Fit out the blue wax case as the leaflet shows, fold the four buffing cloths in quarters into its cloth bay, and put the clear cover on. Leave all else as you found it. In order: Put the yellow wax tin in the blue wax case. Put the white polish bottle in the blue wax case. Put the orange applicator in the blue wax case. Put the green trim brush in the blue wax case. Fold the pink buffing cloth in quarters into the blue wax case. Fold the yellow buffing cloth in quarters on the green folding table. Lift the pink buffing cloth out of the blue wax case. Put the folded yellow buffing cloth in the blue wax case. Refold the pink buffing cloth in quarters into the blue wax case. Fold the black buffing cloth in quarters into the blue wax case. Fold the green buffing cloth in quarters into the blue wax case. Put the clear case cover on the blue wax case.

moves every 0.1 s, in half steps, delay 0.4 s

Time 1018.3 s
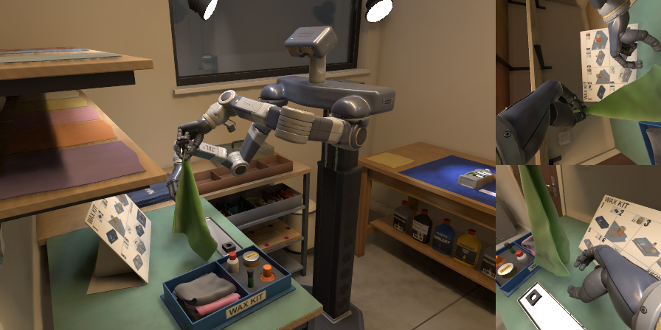C521 R439645548545582464438500422041t515519625i524575625m507574625r490540566l479540559e484642630 L445593519472571436592500460000t514462625i524451625m504453626r490457556l478458551e532558480

R478498540483510484500
R480498539483510484500
R480500539485512485500
R480500539485512485500
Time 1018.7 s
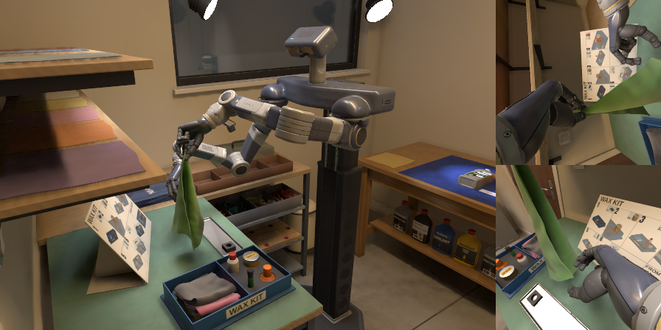C521 R436645553549576458434500425041t515519625i524575625m506574625r490540566l479540559e486643631 L445593519472571436592500460000t514462625i524451625m504453626r490457556l478458551e532558480

R480500539485510485500
R480500537485510485500
R484498531486508487500
R489498522492506490500
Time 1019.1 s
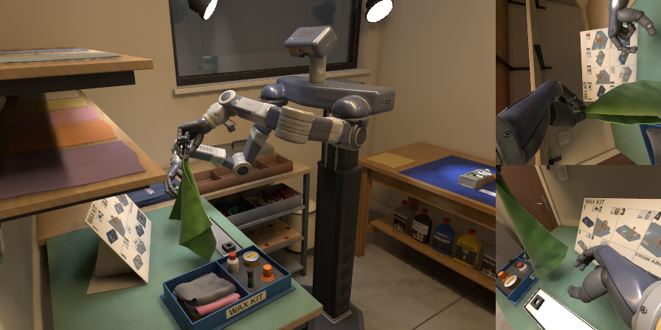C521 R430644562553562443427499431041t515519625i524575625m506574625r490540566l479540559e489644633 L445593519472571436592500460000t514462625i524451625m504453626r490457556l478458551e532558480

R496498511497504495500
hold
R504498499500500500500
hold
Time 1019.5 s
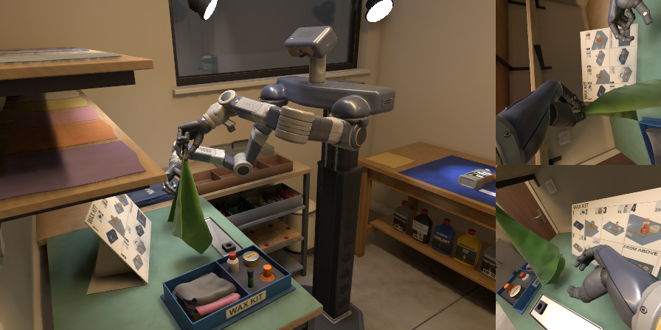C521 R426644568555551434423500436041t515519625i524575625m506574625r490540566l479540559e489644634 L445593519472571436592500460000t514462625i524451625m504453626r490457556l478458551e532558480

hold
hold
hold
hold
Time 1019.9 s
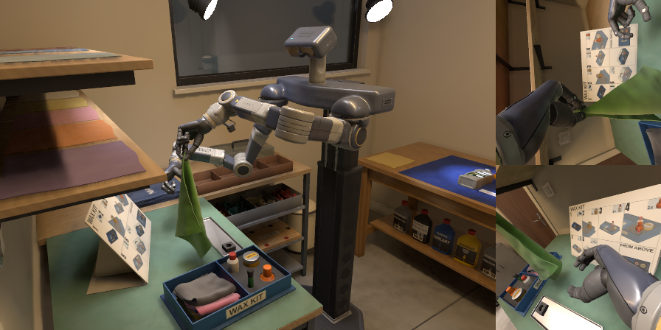C521 R426644569555550433423501436041t515519625i524575625m506574625r490540566l479540559e490644634 L445593519472571436592500460000t514462625i524451625m504453626r490457556l478458551e532558480

hold
hold
hold
hold
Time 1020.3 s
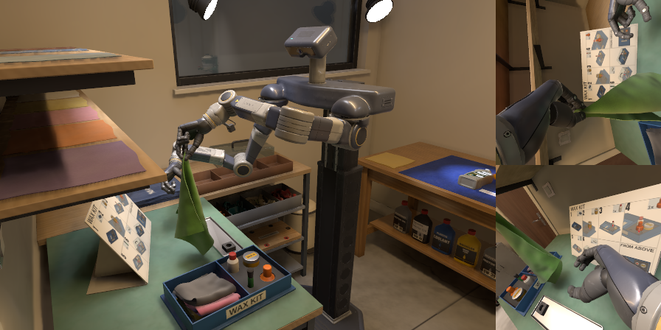C521 R426644569555550433423501436041t515519625i524575625m506574625r490540566l479540559e490644634 L445593519472571436592500460000t514462625i524451625m504453626r490457556l478458551e532558480

hold
hold
hold
hold
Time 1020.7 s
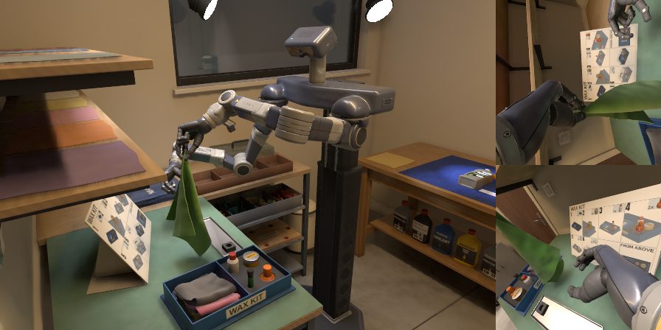C521 R426644569555550433423501436041t515519625i524575625m506574625r490540566l479540559e489644634 L445593519472571436592500460000t514462625i524451625m504453626r490457556l478458551e532558480

hold
hold
hold
hold
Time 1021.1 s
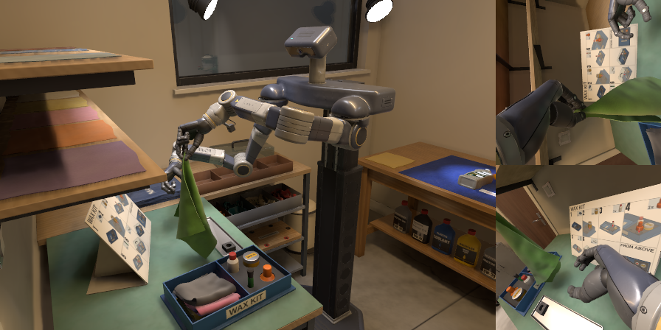C521 R426644569555550433423501436041t515519625i524575625m506574625r490540566l479540559e489644634 L445593519472571436592500460000t514462625i524451625m504453626r490457556l478458551e532558480

hold
hold
hold
hold
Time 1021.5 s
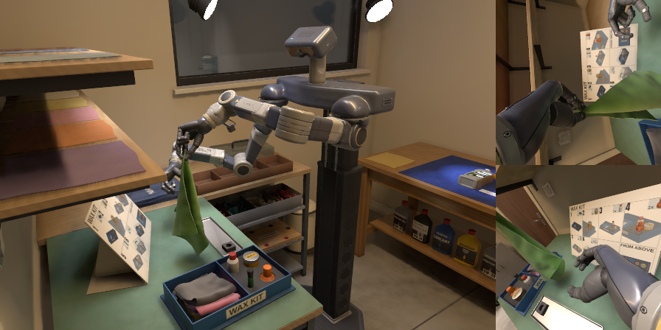C521 R426644569555550433423501436041t515519625i524575625m506574625r490540566l479540559e489644634 L445593519472571436592500460000t514462625i524451625m504453626r490457556l478458551e532558480

hold
hold
hold
hold
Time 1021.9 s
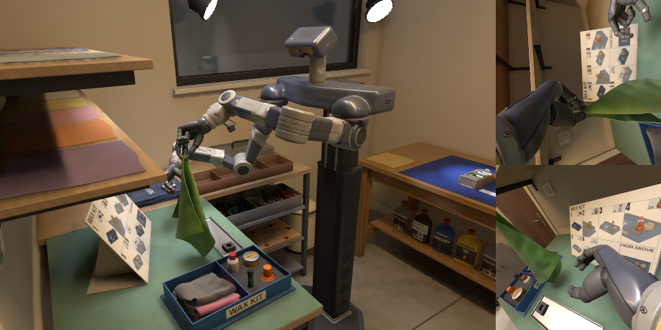C521 R426644569555550433423501436041t515519625i524575625m506574625r490540566l479540559e489644634 L445593519472571436592500460000t514462625i524451625m504453626r490457556l478458551e532558480

hold
hold
hold
hold
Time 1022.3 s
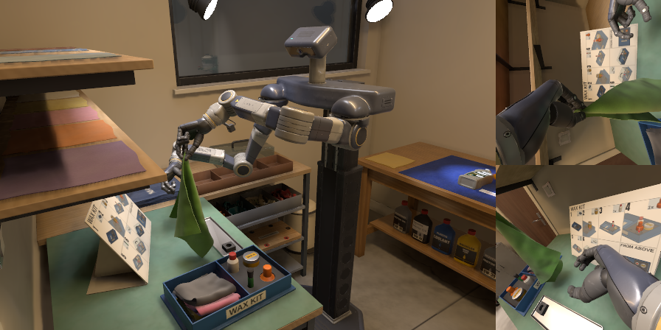C521 R426644569555550433423501436041t515519625i524575625m506574625r490540566l479540559e489644634 L445593519472571436592500460000t514462625i524451625m504453626r490457556l478458551e532558480

hold
hold
hold
hold
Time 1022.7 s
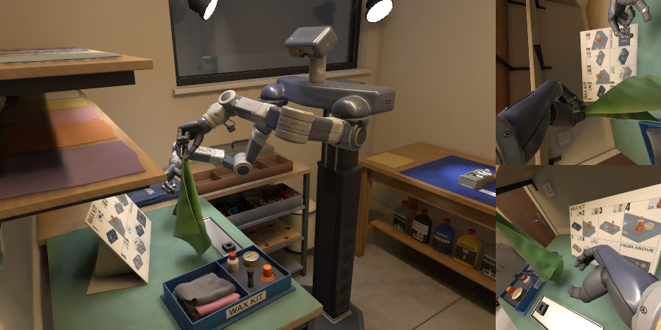C521 R426644569555550433423501436041t515519625i524575625m506574625r490540566l479540559e489644634 L445593519472571436592500460000t514462625i524451625m504453626r490457556l478458551e532558480

hold
hold
hold
hold
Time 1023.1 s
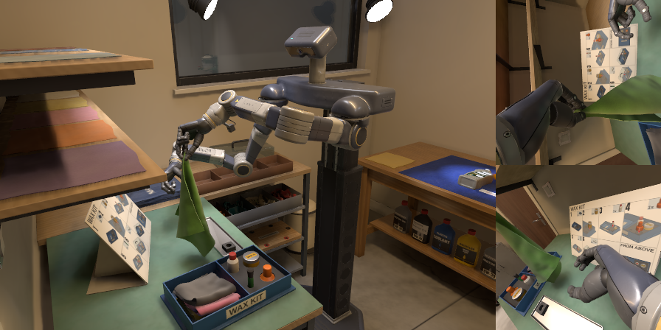C521 R426644569555550433423501436041t515519625i524575625m506574625r490540566l479540559e489644634 L445593519472571436592500460000t514462625i524451625m504453626r490457556l478458551e532558480

hold
hold
hold
hold
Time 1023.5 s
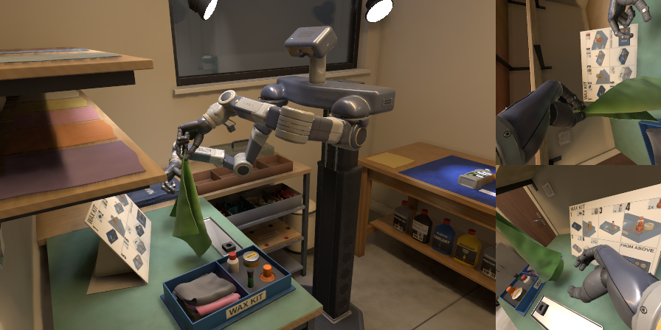C521 R426644569555550433423501436041t515519625i524575625m506574625r490540566l479540559e489644634 L445593519472571436592500460000t514462625i524451625m504453626r490457556l478458551e532558480

hold
hold
hold
hold
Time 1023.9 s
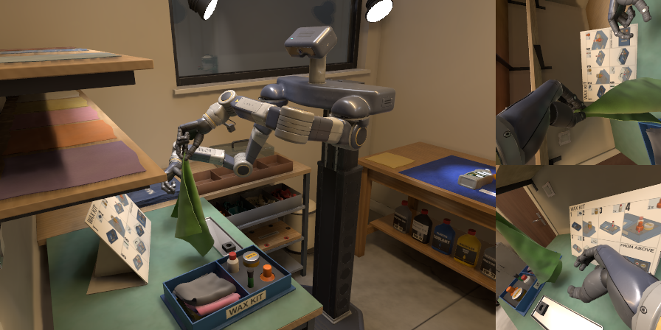C521 R426644569555550433423501436041t515519625i524575625m506574625r490540566l479540559e489644634 L445593519472571436592500460000t514462625i524451625m504453626r490457556l478458551e532558480

hold
hold
hold
hold
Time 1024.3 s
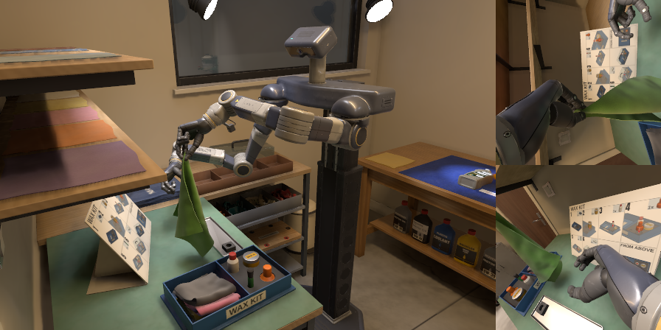C521 R426644569555550433423501436041t515519625i524575625m506574625r490540566l479540559e489644634 L445593519472571436592500460000t514462625i524451625m504453626r490457556l478458551e532558480

hold
hold
hold
hold
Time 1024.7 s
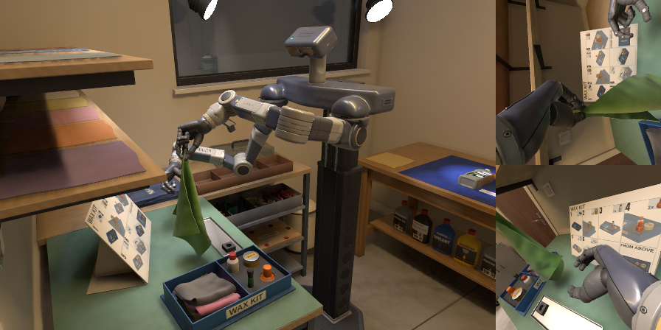C521 R426644569555550433423501436041t515519625i524575625m506574625r490540566l479540559e489644634 L445593519472571436592500460000t514462625i524451625m504453626r490457556l478458551e532558480

hold
hold
hold
hold
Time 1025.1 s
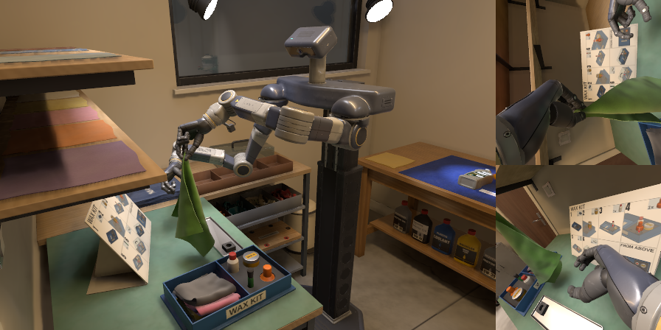C521 R426644569555550433423501436041t515519625i524575625m506574625r490540566l479540559e489644634 L445593519472571436592500460000t514462625i524451625m504453626r490457556l478458551e532558480

hold
hold
hold
hold
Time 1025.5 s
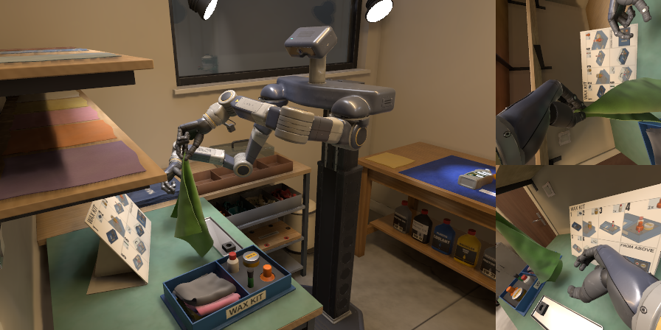C521 R426644569555550433423501436041t515519625i524575625m506574625r490540566l479540559e489644634 L445593519472571436592500460000t514462625i524451625m504453626r490457556l478458551e532558480

hold
hold
hold
hold
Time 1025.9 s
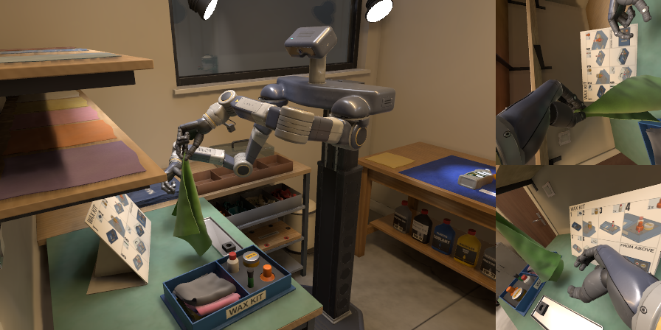C521 R426644569555550433423501436041t515519625i524575625m506574625r490540566l479540559e489644634 L445593519472571436592500460000t514462625i524451625m504453626r490457556l478458551e532558480

hold
hold
hold
hold
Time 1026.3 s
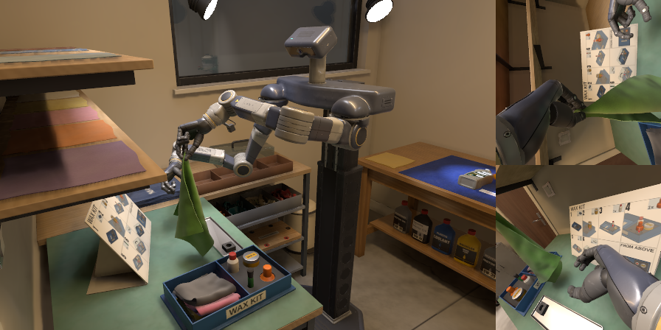C521 R426644569555550433423501436041t515519625i524575625m506574625r490540566l479540559e489644634 L445593519472571436592500460000t514462625i524451625m504453626r490457556l478458551e532558480

hold
hold
hold
hold
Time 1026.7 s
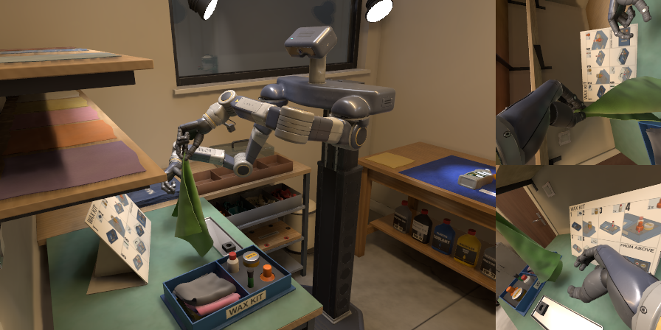C521 R426644569555550433423501436041t515519625i524575625m506574625r490540566l479540559e489644634 L445593519472571436592500460000t514462625i524451625m504453626r490457556l478458551e532558480

hold
hold
hold
R502500498t500501499i500501500 L502500498500504502500
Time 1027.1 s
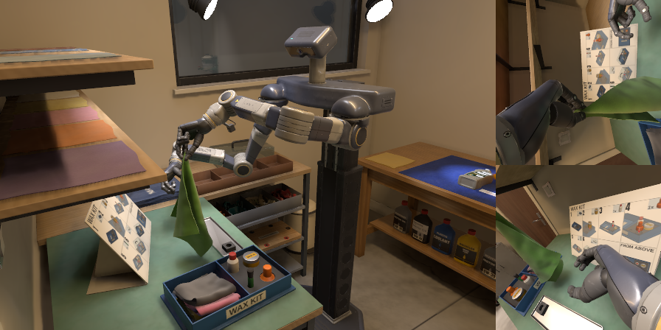C521 R426644569555550433423501436041t515519625i524575625m506574625r490540566l479540559e489644634 L445593519472571436592500460000t514462625i524451625m504453626r490457556l478458551e532558480

R503500496t501506499i500499500m500498500r500500499 L502502498500508502500e507498495
R503500495498498500500t500502500i500498500r499500500 L504504499500512500500
R503500495t500505500i500498500r500500499 L505502497500514500500
R503502495t501511498i500495500m500495499r500500497l500500498 L503502495500516500500
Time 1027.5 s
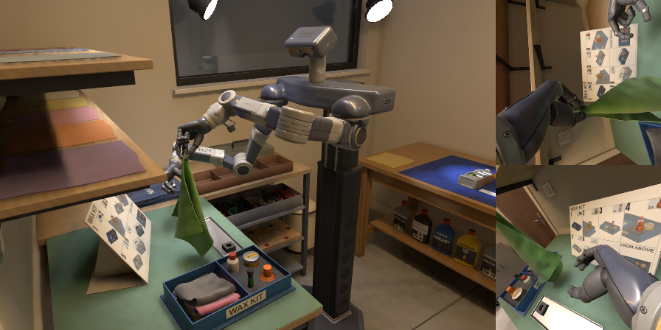C521 R426644569555550433423501436041t515519624i524575625m506574625r490540566l479540559e489644634 L445593519471571436591500459000t514462625i524451625m504453626r490457556l478458551e532558480

R503502495t500502500i500499500m500499500r501500500l500499500 L503504496500516500500
R503502495500500498500t500496500m500501500r500500501 L505504497500516500500
R503502495t499492501 L504504499500516500500
R503502495498500500500l500500501 L503504496500516500500
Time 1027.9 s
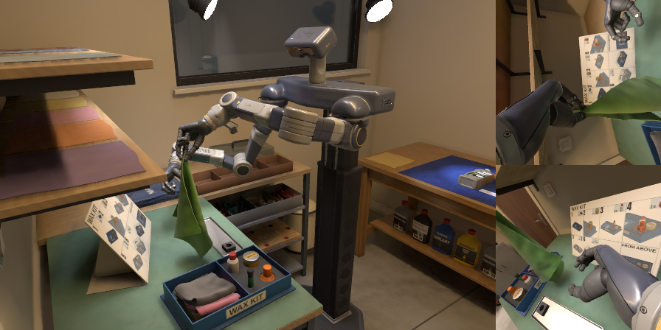C521 R426644568556549433423500436034t515523624i524573625m506572625r490540566l479540559e489645633 L445594519466571438587500451000t514462625i524451625m504453626r490457556l478458551e536559477

R503502496 L503504496500518500500
R503502496498500500500 L505504497500518500500
R503502495 L505504497500516500500
R503502495 L503504496500516500500
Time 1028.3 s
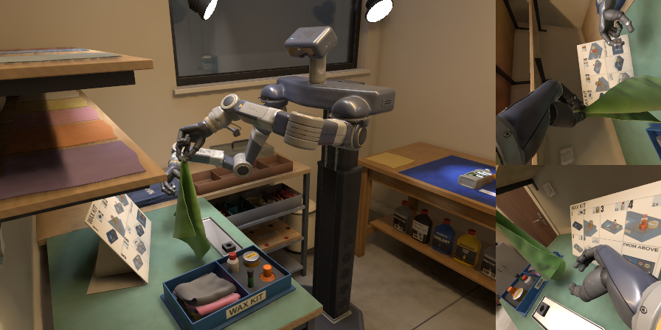C521 R426645567557549433423501436035t515522624i524572625m506572625r490540566l479539559e489645633 L445595519459571443581500441000t514462625i524451625m504453626r490457556l478458551e539562473

R503502495 L503504496502516500500e514508489
R504502493498498498500 L503502496502516500500
R504502493 L503502496500516500500
R503502495 L503504496500516500500
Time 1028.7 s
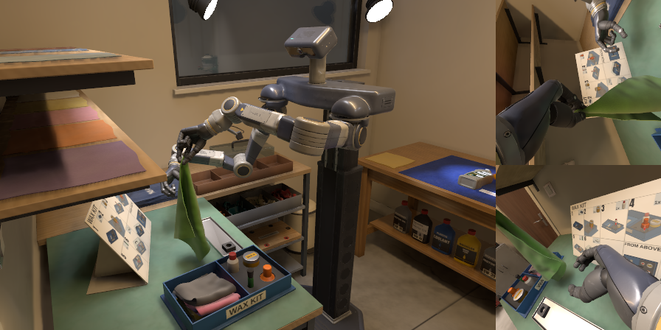C521 R426646565557548433424500436036t515521624i524572625m506573625r490540566l479539560e489645633 L445596518452571448573499431000t514462625i524451625m504453626r490457556l478458551e542565470

R503502495498500500500 L502504498500516500500
R504504493 L503504496500516500500
R504502493 L503504496500516500500
R503502495498500500500 L503504496500516500500
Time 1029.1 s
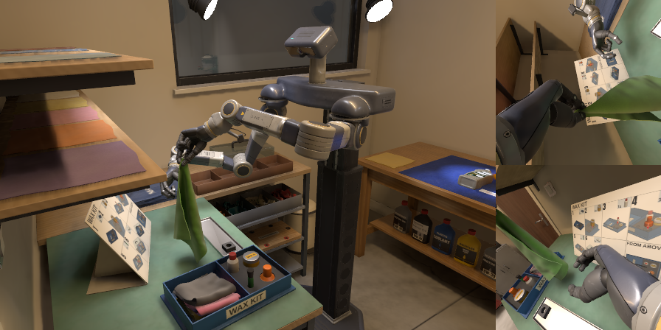C521 R426647564558547433424501435036t515521624i524572625m507573625r490540566l479539560e489645632 L444597518446571455564500423000t514462625i524451625m504453626r490457556l478458551e545567468

R503504495 L503504496500516500500
R501504494498498498500 L503504496502516500500
R501502494 L502504498502516502500e507514495
R503502495 L503504496500516502500
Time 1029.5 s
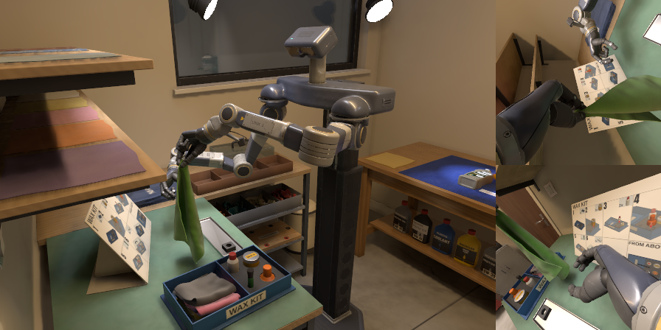C521 R427648563558546433424500435036t515521624i524572625m507573625r490540566l479539560e489645631 L444599517441571462554500416000t514462625i524451625m504453626r490457556l478458551e547571466

R503502495 L503504496498516500500
R503502495498500500500 L503502496500516500500
R503502495 L503502496500516500500
R503502495 L503504496500516500500
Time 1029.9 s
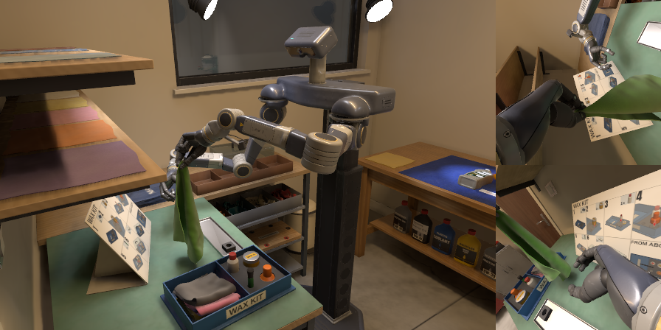C521 R427649561559544433425501434036t515521624i524572625m506573625r490540566l479539560e489645631 L444600517436571470543500410000t514462625i524451625m504453626r490457556l478458551e549574465

R503502495 L502504498500516500500
L502504498500516500500
R502500498498500498500 L500504498500516500500
R502500498 L500504498500516500500
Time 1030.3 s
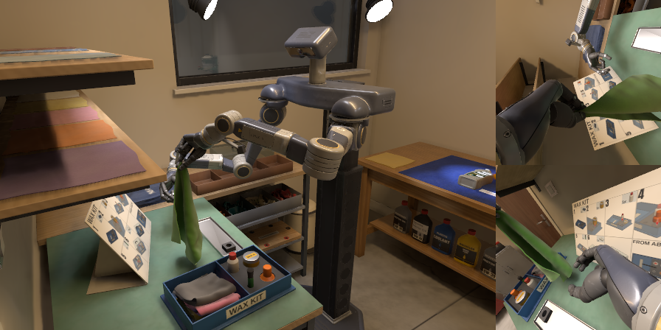C521 R427649560560543432425500434036t515521624i524572625m506573625r490540566l479539560e489645630 L444601516433571477532500405000t514462625i524451625m504453626r490457556l478458551e549579464

R502500498 L503504496500516500500
R503500496 L502502498500512500500
L502500498500508500500e495504503
Le498500502
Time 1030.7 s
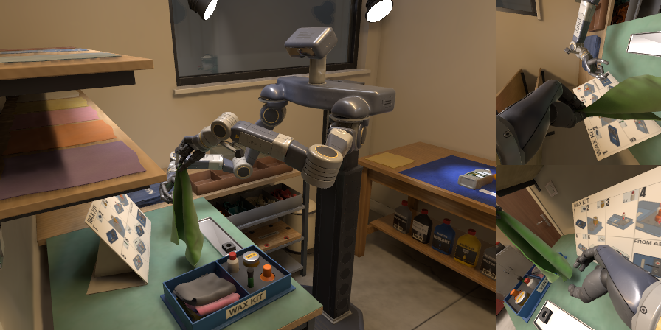C521 R427650559560542432425501434036t515521624i524572625m506573625r490540566l479539560e489645630 L443602516431571486520500402000t514462625i524451625m504453626r490457556l478458551e548584465

hold
hold
hold
hold
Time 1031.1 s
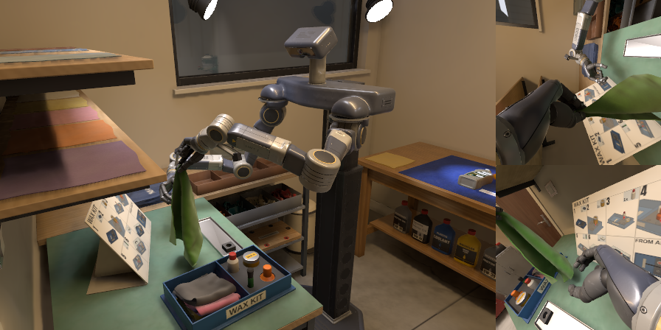C521 R427650559560542432425501434036t515521624i524572625m506573625r490540566l479539560e489645630 L443602516430571492512500401000t514462625i524451625m504453626r490457556l478458551e548586465

hold
hold
hold
hold
hold
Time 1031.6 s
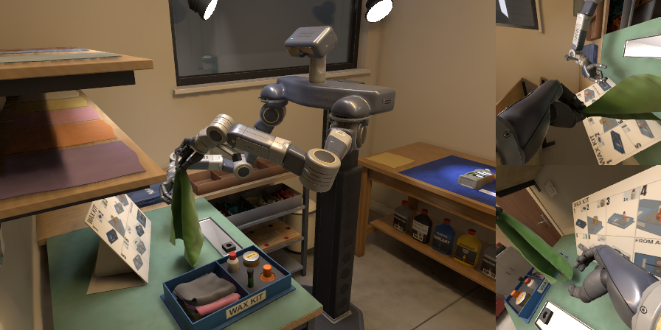C521 R427650559560542432425501434036t515521624i524572625m506573625r490540566l479539560e489645630 L443602516430571492512500401000t514462625i524451625m504453626r490457556l478458551e548586465

hold
hold
hold
hold
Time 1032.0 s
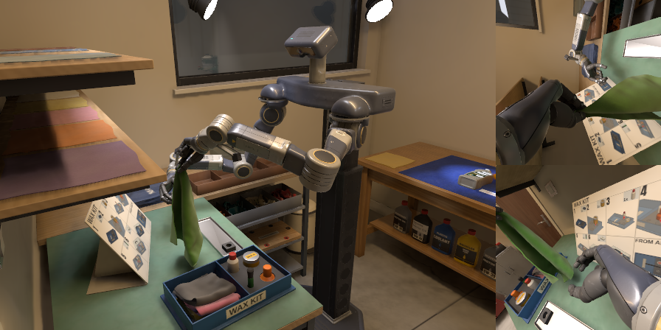C521 R427650559560542432425501434036t515521624i524572625m506573625r490540566l479539560e489645630 L443602516430571492512500401000t514462625i524451625m504453626r490457556l478458551e548586465

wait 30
R505500493500498500500t500501500i500501500
R511502486502496498500t501507499i500498500m500498500r500500499l500500499
R515504476505494497500t500502500r500500501l501500500
R518504471505494497500t501506500m500497500r500500499l500500499
R518504469503494496500t500498501m500499501r500500501l500500501
R518504469503494495500t500504500i500498500m500498500r500500499l500500499
R518504471505494495500t500497500i500500501m500501500r500500501l500500501
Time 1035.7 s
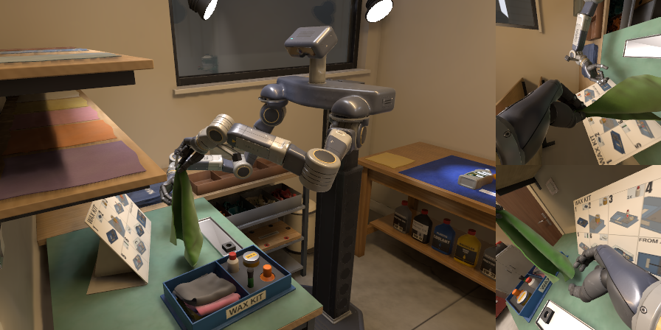C521 R429651555563543435427503432031t515525624i524570625m506571625r490540566l479539559e488645629 L443602516430571492512500401000t514462625i524451625m504453626r490457556l478458551e548586465

R518506471505494497500
R518506471505494497500i500501500m500501500
R520506469505494497500
R520506471503494496500
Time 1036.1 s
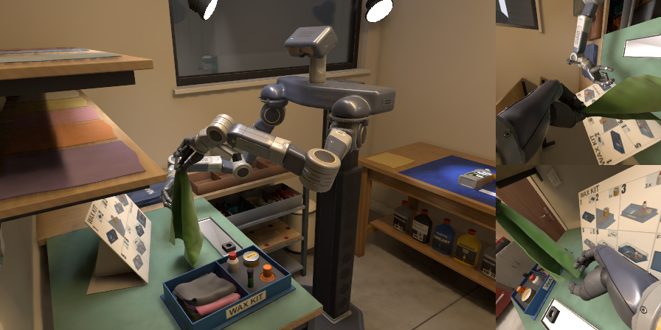C521 R433652548567542439431508428029t515526624i524570626m506570625r490540566l479539559e487644627 L443602516430571492512500401000t514462625i524451625m504453626r490457556l478458551e548586465

R522506474503494496500
R523508478
R525510478e508506500
R526512481
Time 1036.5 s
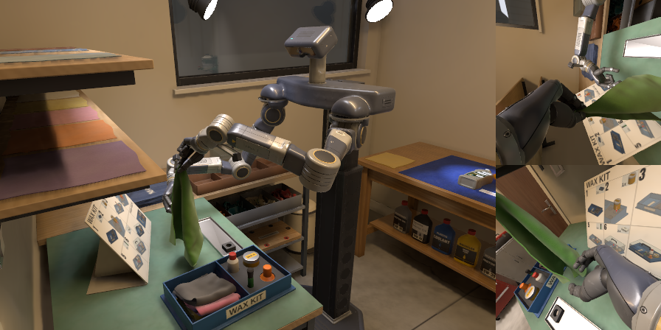C521 R436654543571542443434512426032t515523624i524570625m506571625r490540567l478539560e486644625 L443602516430571492512500401000t514462625i524451625m504453626r490457556l478458551e548586465

R526512483
R528512481
R528514481
R521510486
